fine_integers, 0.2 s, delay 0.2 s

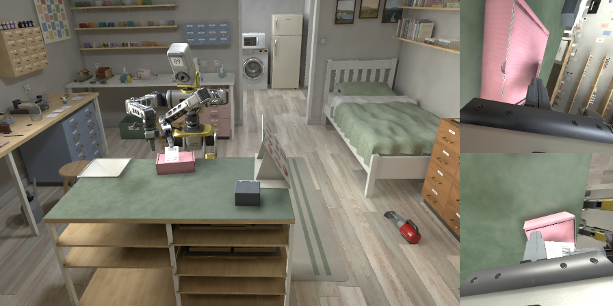R 566 -163 974, -7 -1 -100, -99 -11 7, 0. L 469 -78 942, 83 27 -49, 50 6 87, 0. Base. Camera 2218 257 1704, -91 0 -42, 2 100 -3
56649,-16302,97395,22998,-20634,-723,0,46875,-7839,94190,14574,18073,11319,0,0,0,0

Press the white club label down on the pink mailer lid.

55342,-7827,93168,23077,-20528,-709,0,46188,-7940,91864,14575,18080,11317,0,10,4,-1
